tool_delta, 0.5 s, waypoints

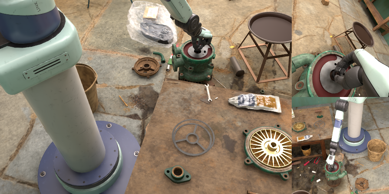R 193 868 1014, -2 100 -1, 75 3 66, 8, tips 15 35 124, 24 57 125, 6 58 125, -10 40 66, -21 39 59. Camera 1187, -5 77 64, 100 6 0

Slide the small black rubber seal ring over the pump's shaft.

R500485523501496500500t501501500i500502501m501501501r500500500l500501500
